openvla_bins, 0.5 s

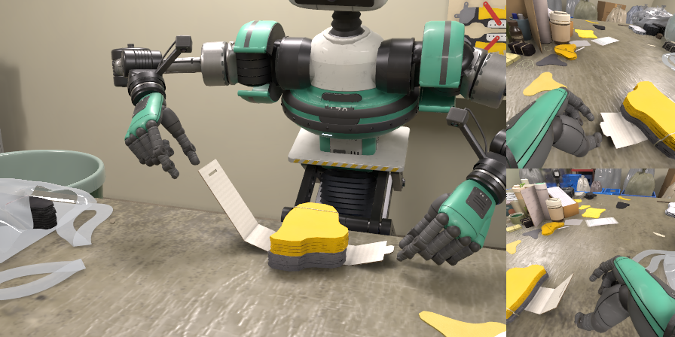R -115 -7 855, 56 82 5, -33 28 -90, 39, tips 15 10 125, 15 84 126, 6 43 74, -10 40 66, -21 39 59. L 225 117 765, -64 63 44, 33 -28 90, 12, tips 15 -28 124, 15 -66 125, 7 -44 74, -10 -41 66, -22 -39 59. Base. Camera 365, -1 -96 -29

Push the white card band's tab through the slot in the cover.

123 143 134 116 137 95 104 128 128 128 128 128 128 128 128 128 128 128 128 128 128 128 128 128 128 128 128 128 31 128 128 128 128 128 128 128 128 128 128 128 128 128 128 128 128 128 128
